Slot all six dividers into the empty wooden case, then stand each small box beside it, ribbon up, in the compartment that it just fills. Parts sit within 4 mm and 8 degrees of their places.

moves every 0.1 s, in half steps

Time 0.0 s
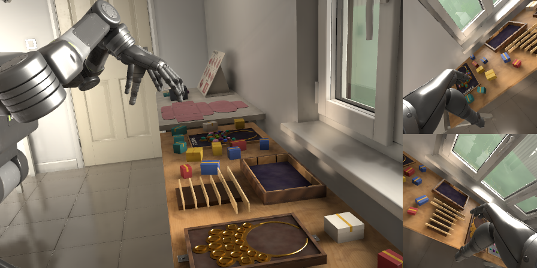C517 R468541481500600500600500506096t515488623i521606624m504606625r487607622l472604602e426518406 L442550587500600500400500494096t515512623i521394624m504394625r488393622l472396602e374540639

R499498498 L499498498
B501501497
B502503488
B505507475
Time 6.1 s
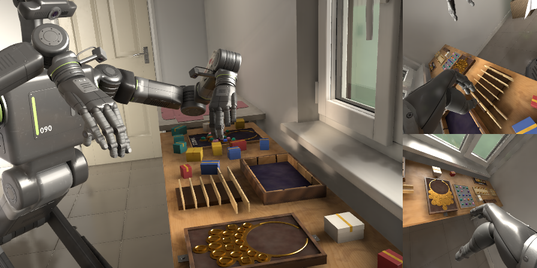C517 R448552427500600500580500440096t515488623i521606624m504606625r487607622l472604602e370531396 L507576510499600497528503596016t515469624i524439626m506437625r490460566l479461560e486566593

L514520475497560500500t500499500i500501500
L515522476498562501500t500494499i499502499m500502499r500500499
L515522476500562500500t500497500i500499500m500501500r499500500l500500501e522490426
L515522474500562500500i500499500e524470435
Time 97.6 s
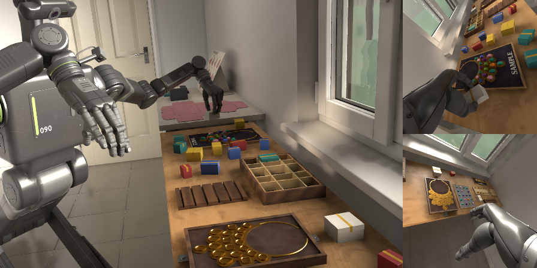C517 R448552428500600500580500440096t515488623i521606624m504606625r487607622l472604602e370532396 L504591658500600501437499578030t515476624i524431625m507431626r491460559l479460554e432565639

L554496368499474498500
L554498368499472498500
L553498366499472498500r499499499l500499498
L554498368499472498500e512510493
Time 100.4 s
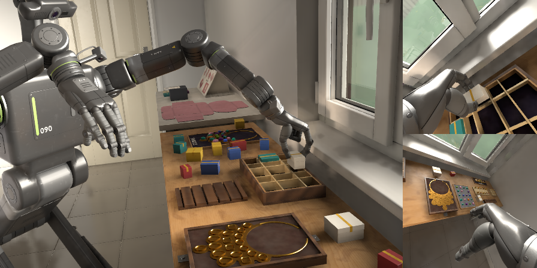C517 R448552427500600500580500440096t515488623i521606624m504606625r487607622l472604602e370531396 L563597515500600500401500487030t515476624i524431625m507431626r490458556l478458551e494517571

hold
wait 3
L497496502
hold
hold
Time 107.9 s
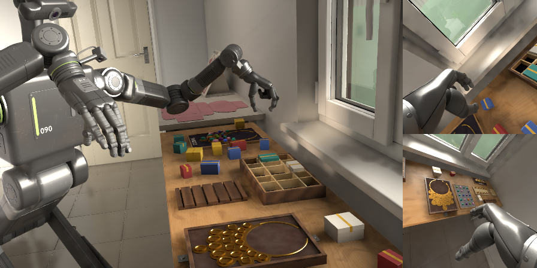C517 R448552428500600500580500440096t515488623i521606624m504606625r487607622l472604602e371532396 L550576585500600500400500508039t515480624i524426625m506426625r490460566l479461560e467568620

L498554511500504500500
L498582517500504500500
L499590516500504500500
L497578510
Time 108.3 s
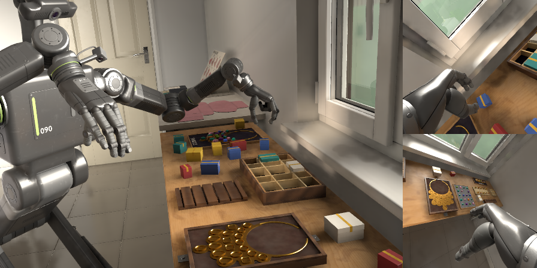C517 R448552428500600500580500440096t515488623i521606624m504606625r487607622l472604602e371532396 L550591588500600500401500511039t515480624i524426625m506426625r490460566l479461560e462577619

L497552502
L497528500
L497516500
hold
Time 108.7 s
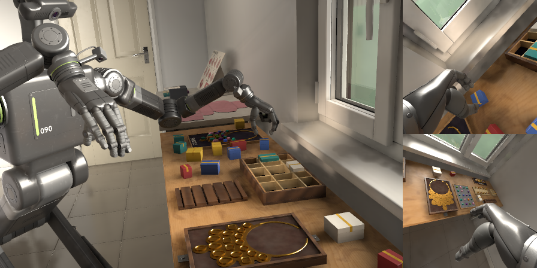C517 R448552427500600500580500440096t515488623i521606624m504606625r487607622l472604602e370532396 L550599588500600500401500511039t515480624i524426625m506426625r490460566l479461560e459581618

hold
hold
L498506501
L497518502
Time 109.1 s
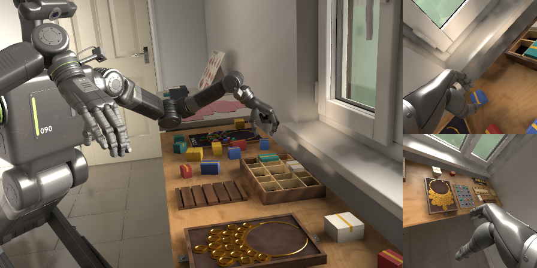C517 R448552427500600500580500440096t515488623i521606624m504606625r487607622l472604602e370532396 L550600588500600500401500511039t515480624i524426625m506426625r490460566l479461560e459582618

L497528502
L498528501t500497500i500503500m500503500
L499522498t500495500i500505500m500505500
L497514500t500495500i500505500m500505500
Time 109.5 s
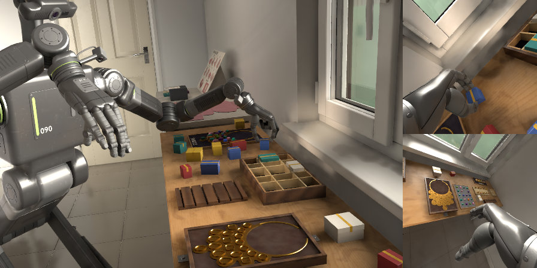C517 R448552428500600500580500440096t515488623i521606624m504606625r487607622l472604602e371532396 L550607589500600500401500511033t515477624i524430626m506430625r490460566l479461560e457584617

Lt500495500i500505500m500505500
Lt500499500i500501500m500501500
L497500500t500494499i499503499m500503499r500500498l500499499
Lt501491498i499504499m500504498r500500497l501500497
hold
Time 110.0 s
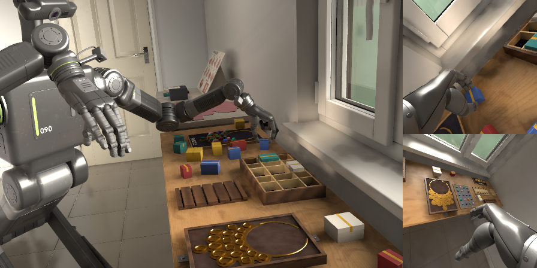C517 R448552427500600500580500440096t515488623i521606624m504606625r487607622l472604602e371532396 L550607589500600500401500511030t515476625i524431625m506431625r490459565l479461558e457585617

L497486500t501491498i499505499m500505499r500500497l501499497
L497464500r500500497l501500497
L501434484502498499500
L505410459502496499500i500505499r500500497l500500498
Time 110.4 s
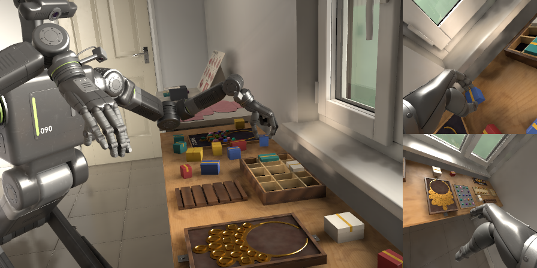C517 R448552428499600500580500440096t515488623i521606624m504606625r487607622l472604602e371532396 L550603589500600500401500511030t515476624i523431625m506431626r490460561l479461555e459582618

L512420422500494500500
L519456384500490500500r500500497l500500498
L522488359500488500500
L523496353499488498500r499499498l500499498e568510404
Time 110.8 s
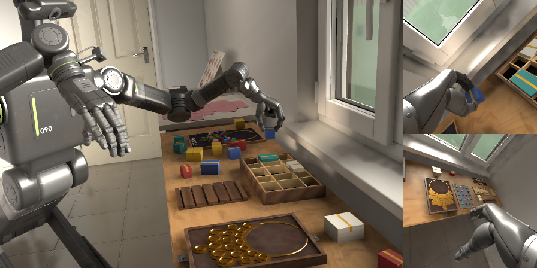C517 R448552427500600500580500440096t515488623i521606624m504606625r487607622l472604602e370532396 L553591567500600501400499504030t515476624i524431625m506431626r491460558l479461553e472575611

L522498349497490500500
L521496347499490498500
L521496347500488500500t500491498r500499499l500499499
L521494350499488498500
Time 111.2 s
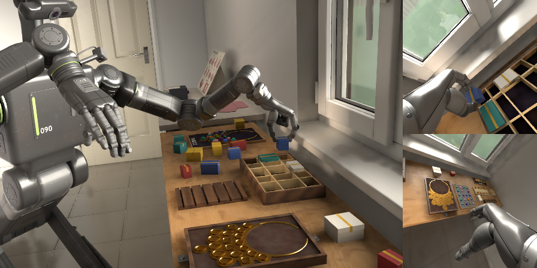C517 R448552427499600500580500440096t515488623i521606624m504606625r487607622l472604602e371531396 L558591536499600500400499496030t515476624i524431625m506431626r490459557l479459551e484578585

L522496355499490498500
L520498363500490497500r500498499l500499500
L517504382500492497500
L513510413499494498500
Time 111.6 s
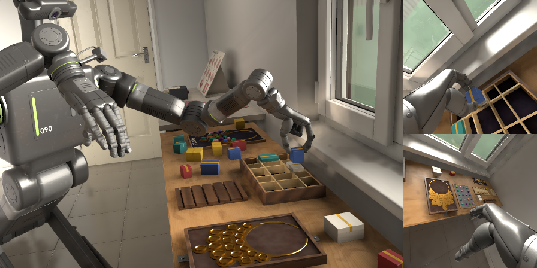C517 R448552427500600500580500440096t515488623i521606624m504606625r487607622l472604602e371531396 L563592508500600501401500489030t515476624i524431625m506431626r490457556l478458551e489575559

L506516448500496500500
L502518479
L499518496
L498514501499500498500
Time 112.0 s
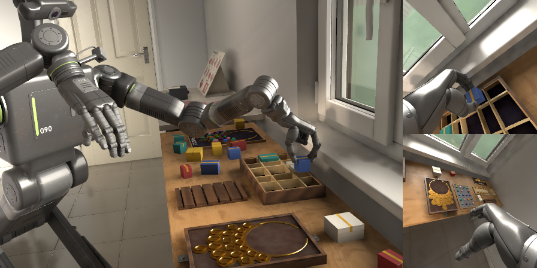C517 R448552427500600500580500440096t515488623i521606624m504606625r487607622l472604602e370531396 L564595501499600501401500487030t515476624i524431625m506431626r490457556l478458551e488574552

L498508501
hold
L498498501
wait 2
L497498502
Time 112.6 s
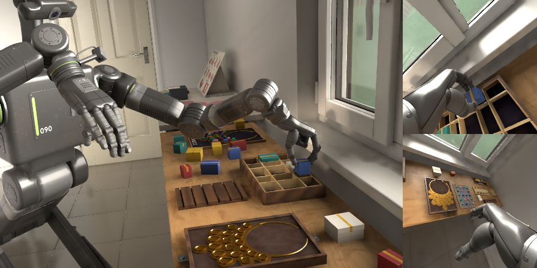C517 R448552427500600500580500440096t515488623i521606624m504606625r487607622l472604602e370531396 L564597501500600500401500487030t515476624i524431625m506431626r490457556l478458551e488575552

L497500502500500497500
L497504502502500496500
L498506501
L498506501
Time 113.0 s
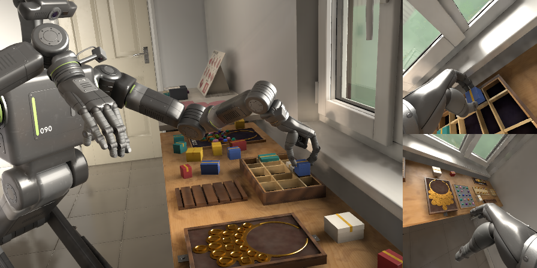C517 R448552427500600500580500440096t515488623i521606624m504606625r487607622l472604602e370531396 L564598501502600501401502487030t515476624i524431625m506431626r490457556l478458551e488576553

L497506500
L497506500
L497508500
L498508501
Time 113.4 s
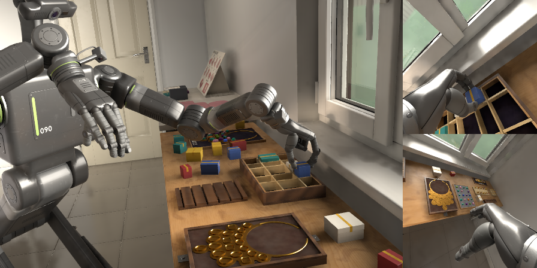C517 R448552427500600500580500440096t515488623i521606624m504606625r487607622l472604602e370531396 L564600501502600501401502487030t515476624i524431625m506431626r490457556l478458551e487577553

L498510501
L498510501
L497510500
L497508500
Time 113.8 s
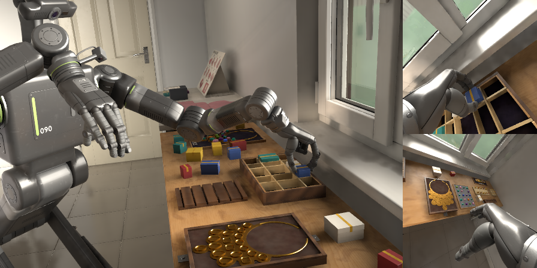C517 R448552427500600500580500440096t515488623i521606624m504606625r487607622l472604602e370531396 L564603501502600501401502487030t515476624i524431625m506431626r490457556l478458551e487578553

L498508501
L498510501
L498506501
hold
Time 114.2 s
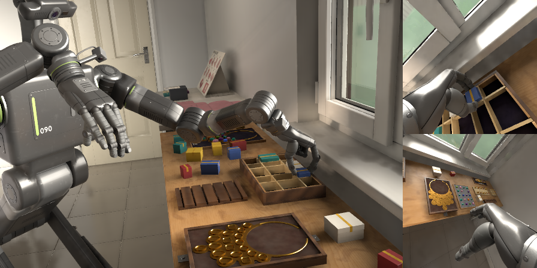C517 R448552427500600500580500440096t515488623i521606624m504606625r487607622l472604602e370531396 L564605501502600501401502487030t515476624i524432625m506431626r490457556l478458551e486578554

Lt502491498
hold
hold
Lt500494499i500503500m500503499
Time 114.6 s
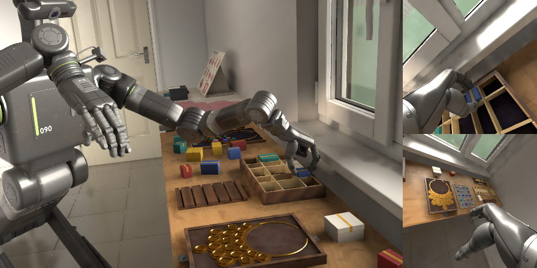C517 R448552427500600500580500440096t515488623i521606624m504606625r487607622l472604602e370531396 L564605501502600501401502487030t516476624i524431625m506431625r490457556l478458551e486579554

L498496501t500499500i500501500m500501500
Lt500501500i500499500m500499500
Lt500501500i500498500m500498500
L500494500t500501500i500497500m500497500
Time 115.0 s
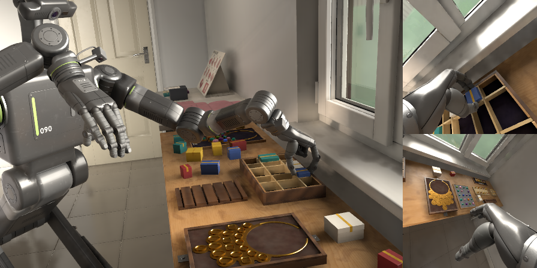C517 R448552427500600500580500440096t515488623i521606624m504606625r487607622l472604602e370531396 L564605501502600501401502487032t515478624i524431626m506431626r490457556l478458551e486578554

L498486501t500502500i500497500m500497500
L497462502t500503500i500497500m500497500
L496442511t500502500r500502504l501502503
L488442551r500501503l500501503e511488542
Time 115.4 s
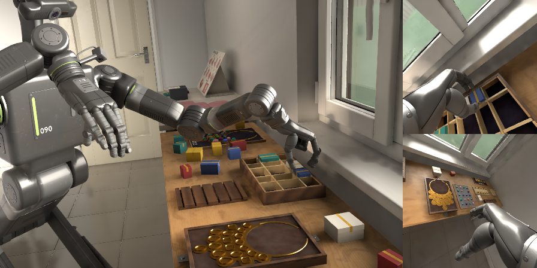C517 R448552427500600500580500440096t515488623i521606624m504606625r487607622l472604602e370531396 L564600502502600501401502487038t515480624i524427626m506427626r490457556l478458551e487576554

L480458597500502500500t500501500i500498500m500498500r500502507l501502505e503504588
L476476632t500504500i500496500m500496500r500501504l500501503
L473490642500504503500r500500504
L473498645500504503500r500500502l500500502
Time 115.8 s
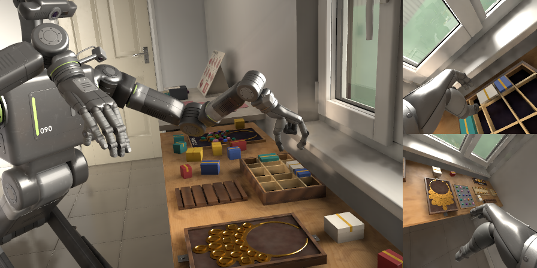C517 R448552428500600500580500440096t515488623i521606624m504606625r487607622l472604602e370531396 L560593525502600501401502488045t515483624i524423626m507423626r490459563l478460556e486579575

L472498643r500500502
L470498641500504500500r500500502
L470498644501504502500r500500502l500500502
L472498643501504502500r500501501
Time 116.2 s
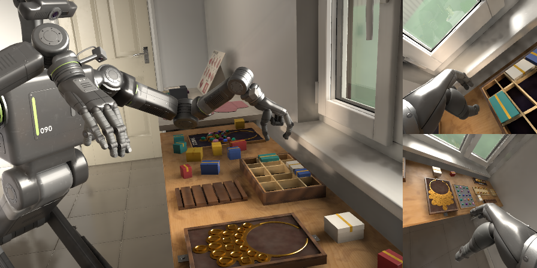C517 R448552427500600500580500440096t515488623i521606624m504606625r487607622l472604602e370531396 L555593551502600501400502491047t515484624i524423626m507423626r490459565l478460558e476578601

L472496640r500501501
L472496640500504500500
L472496640l501501501e430508560
L472496643501502502500e434524539
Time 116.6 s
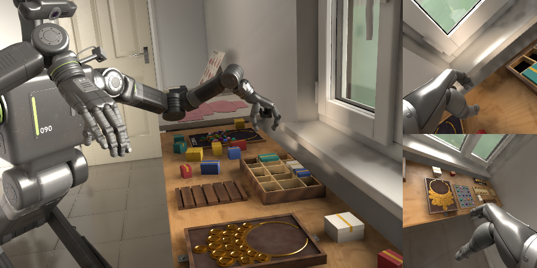C517 R448552428500600500580500440096t515488623i521606624m504606625r487607622l472604602e370531396 L549593583502600500400502494047t515484624i524423626m507423626r490460566l478461559e462576619

L471498646501502502500
L470498644501504502500
L472498643
L470498644501502502500
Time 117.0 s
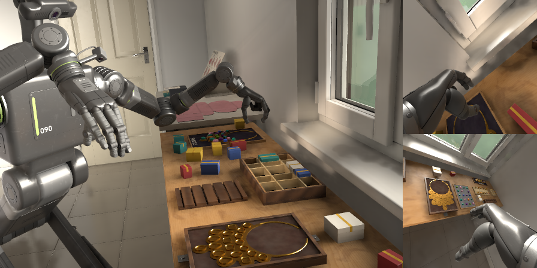C517 R448552428500600500580500440096t515488623i521606624m504606625r487607622l472604602e370532396 L544592612501600500400501496047t515484624i524423626m507423626r490460566l479461560e451581624

L470498644501502502500
L472498640501502502500
L472498643500502500500
L474498639500504500500
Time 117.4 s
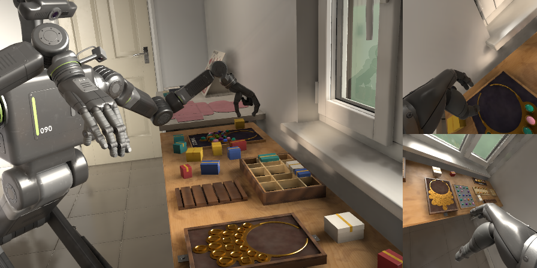C517 R448552428500600500580500440096t515488623i521606624m504606625r487607622l472604602e370532396 L538593642500600500400500498047t515484624i524423626m507423626r490460566l479461560e448579627

L473502632
L477510614503502500500
L481518592503502500500
L488522558
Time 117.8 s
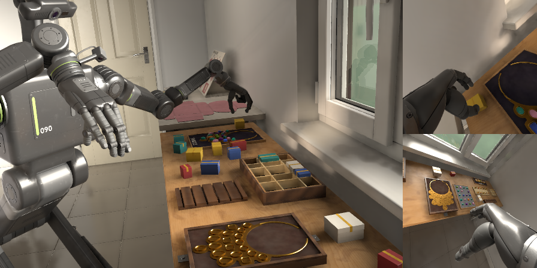C517 R448552428500600500580500440096t515488623i521606624m504606625r487607622l472604602e370532396 L534595666500600499400500500047t515484624i524423626m507423626r490460566l479461560e449573630

L493524530
L497518512
L497512502501500502500
L499504498
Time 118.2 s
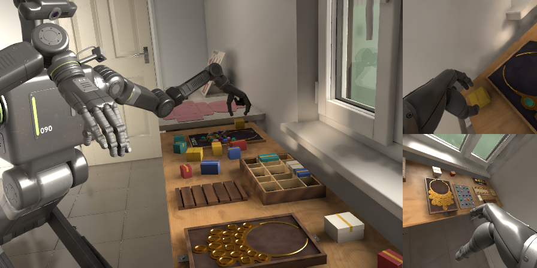C517 R448552428500600500580500440096t515488623i521606624m504606625r487607622l472604602e370532396 L533599670500600500400500501047t515484624i524423626m507423626r490460566l479461560e449572630

hold
L499498498
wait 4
L500498497
hold
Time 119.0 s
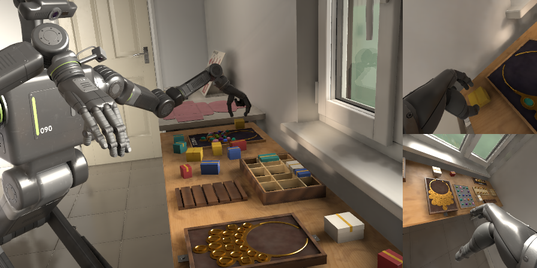C517 R448552428500600500580500440096t515488623i521606624m504606625r487607622l472604602e370532396 L533600670499600500400499501047t515484624i524423626m507423626r490460566l479461560e449572630

hold
hold
L500506500500496500500
L502516499500492500500
L500526500
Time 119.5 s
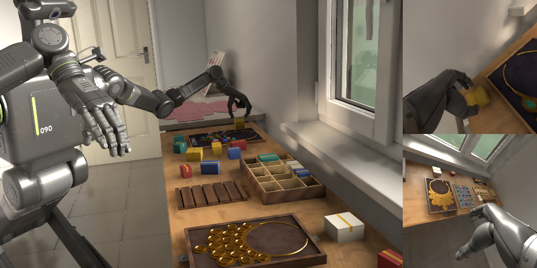C517 R448552428500600500580500440096t515488623i521606624m504606625r487607622l472604602e370532396 L534602670499600500400499497047t515484624i524423626m507423626r490460566l479461560e449573629

L499528498t500497500i499503500m500504500
L497524500t500495500i499506500m500506500
L499514498t500495500
L499506498t500495500i500506500m500506500
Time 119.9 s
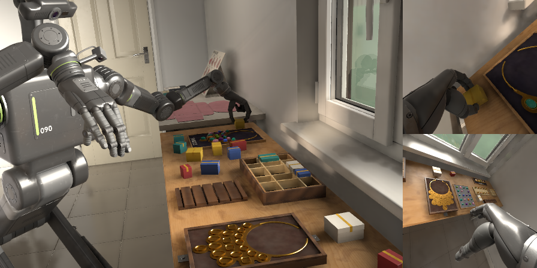C517 R448552428500600500580500440096t515488623i521606624m504606625r487607622l472604602e370532396 L534607670499600500400499497040t515482625i523427626m507427626r490460566l479461560e449575629

Lt500497499i500501499m500502499l500500499
Lt500492499i500503499m500503499r500500498l500499498
Lt501491498i500503499m500503498r500500497l501500497
Lt501491499i500504500m500504499l501500497
L499488498m500505499r500500497l501500497
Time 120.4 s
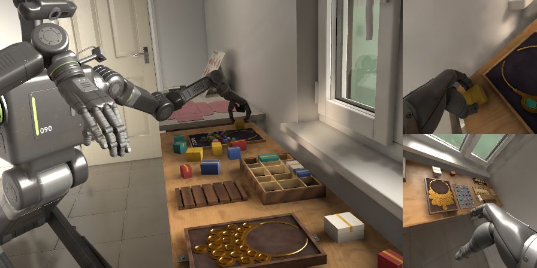C517 R448552428500600500580500440096t515488623i521606624m504606625r487607622l472604602e370532396 L534607670499600500400499497038t515480624i524428625m507428625r490460563l479461557e449575628

L499468498i499505499r500500497
L500438487r500500497l500500498
L501410467r500500497l500500498
L502418432
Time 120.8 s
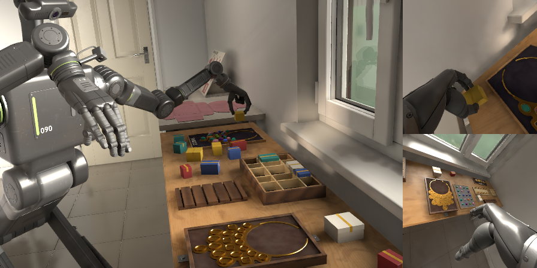C517 R448552428500600500580500440096t515488623i521606624m504606625r487607622l472604602e370532396 L534594666500600500400500497038t515481624i523428625m507428625r491460560l479461554e449573629

L502450392500498500500m499504499r500499497l500499498e479526495
L502486364
L503498353500498500500
L504500350499498498500i500504500r499499499l500499499
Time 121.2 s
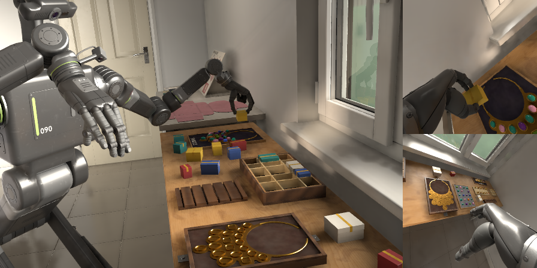C517 R448552428500600500580500440096t515488623i521606624m504606625r487607622l472604602e370532396 L535591639500600501400500495038t515481624i523428625m506428625r491459558l479460552e445580628

L505498352497498500500
L503500353497498500500
L503498353498498501500i500504499r500499499l500499499
L503500353498498501500
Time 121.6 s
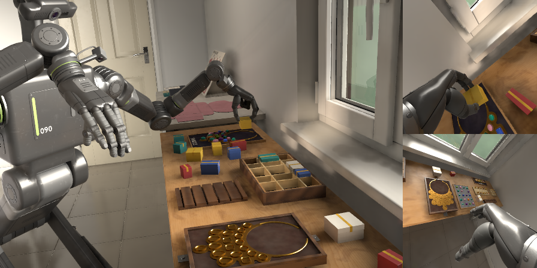C517 R448552428500600500580500440096t515488623i521606624m504606625r487607622l472604602e371532396 L535591609500600501400500494038t515481624i524428626m506428625r490458557l478458551e447584624

L504496355
L503498356497498500500
L503496356499498498500
L503498353499498498500
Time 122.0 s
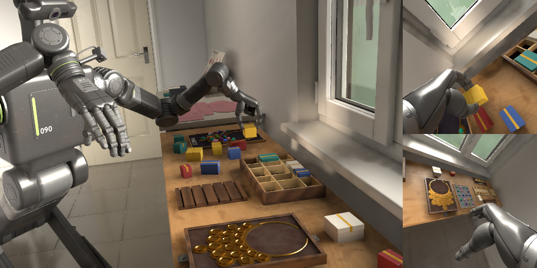C517 R448552428500600500580500440096t515488623i521606624m504606625r487607622l472604602e371532396 L536591583500600501400500493038t515481624i524428625m506428625r490458556l478458551e456581621

L504496358498498501500
L503498356498496501500
L502498359
L503498356497498500500
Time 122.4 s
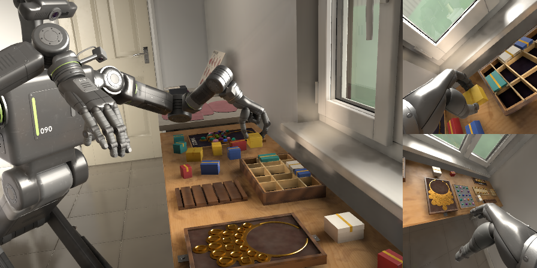C517 R448552427499600500580500440096t515488623i521606624m504606625r487607622l472604602e371532396 L537591551500600501401500490038t515481624i524428625m506428625r490458556l478458551e471575611

L503498356497498500500
L502496352
L502496354
L502496354500498500500
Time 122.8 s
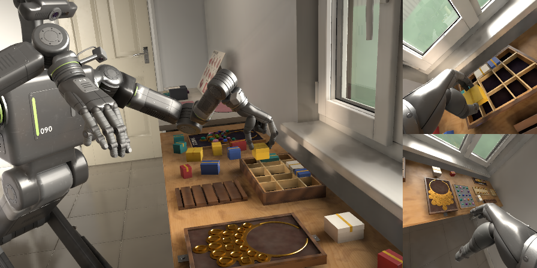C517 R448552427499600500580500440096t515488623i521606624m504606625r487607622l472604602e371532396 L538591521499600500401499489038t515481624i524428625m506428625r490458556l478458551e483580584

L502496354
L502498362499498498500
L502500369
L501506390499498498500t500491499r500499499
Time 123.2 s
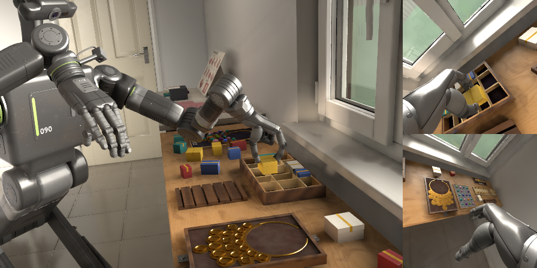C517 R448552427500600500580500440096t515488623i521606624m504606625r487607622l472604602e371531396 L539591493499600500401499487038t515481624i524428625m506428625r490458556l478458551e486579558

L499510418
L499516451
L500518480
L499516496
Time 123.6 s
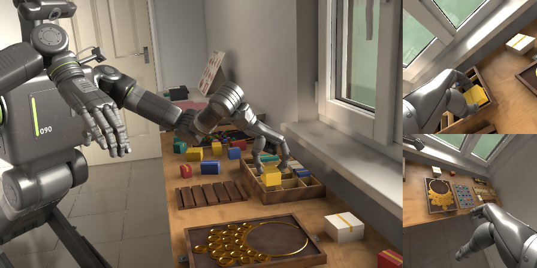C517 R448552427500600500580500440096t515488623i521606624m504606625r487607622l472604602e371531396 L539595484500600500401500487038t515481625i524428625m506428625r490457556l478458551e485578547

L500512503
L500508503
L500504503
hold
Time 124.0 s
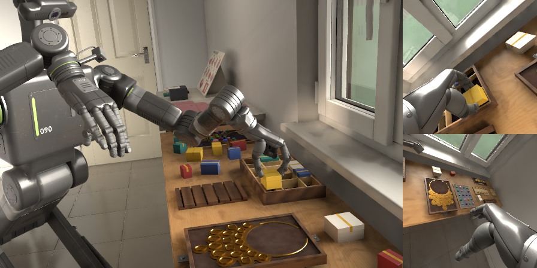C517 R448552427500600500580500440096t515488623i521606624m504606625r487607622l472604602e371531396 L539597484500600500401500487038t515481625i524428625m506428625r490457556l478458551e485580548

hold
L498498501
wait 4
L498498504
hold
hold
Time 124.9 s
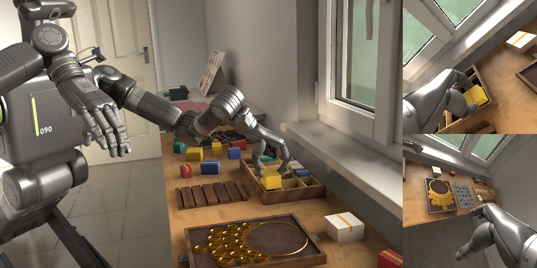C517 R448552427500600500580500440096t515488623i521606624m504606625r487607622l472604602e371531396 L539597484500600500401500487038t515481625i524428625m506428625r490457556l478458551e485580548

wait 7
L498498501
L498500501502502499500
L498502501
L498504501
L498506501
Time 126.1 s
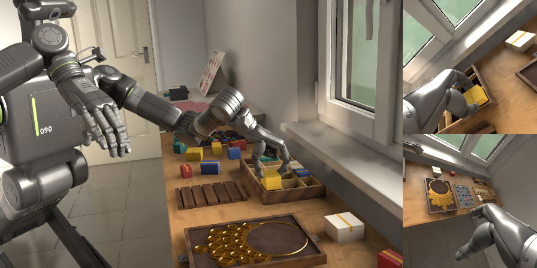C517 R448552427500600500580500440096t515488623i521606624m504606625r487607622l472604602e371531396 L539598484500600501401500488038t515481625i524428625m506428625r490457556l478458551e484580548

L498506501
L498508501
L498508501
L498510501
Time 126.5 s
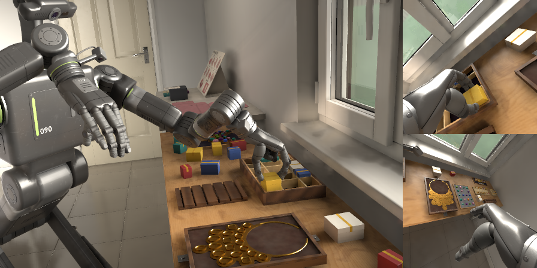C517 R448552427500600500580500440096t515488623i521606624m504606625r487607622l472604602e371531396 L539600485500600501401500488038t515481625i524428625m506428625r490457556l478458551e484581549

L498510501
L498510501
L498510501
L498510501
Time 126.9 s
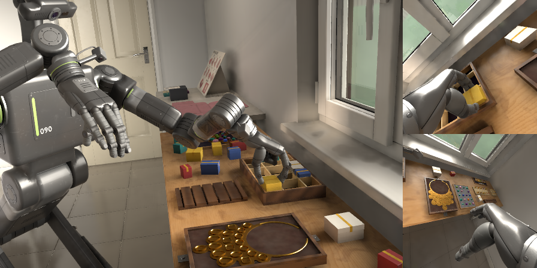C517 R448552427500600500580500440096t515488623i521606624m504606625r487607622l472604602e371531396 L539602485500600501401500488038t515481625i524428625m506428625r490457556l478458551e483582549

L498510501
L498508501
hold
hold
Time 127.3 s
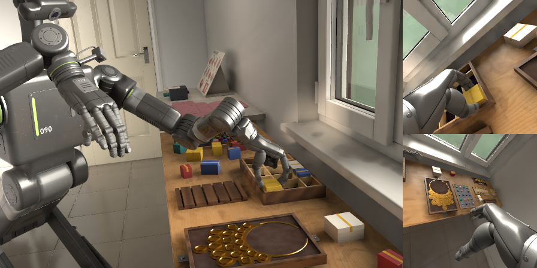C517 R448552427500600500580500440096t515488623i521606624m504606625r487607622l472604602e371531396 L539604485500600501401500488038t515481625i524428625m506428625r490457556l478458551e483583549

Li499504499m501503499
Lt500496500i500502500m500502500
L498498501t500501500i501500500m499500500
L498496501i500499500m499499500
Lt500502500i500498500m500498500
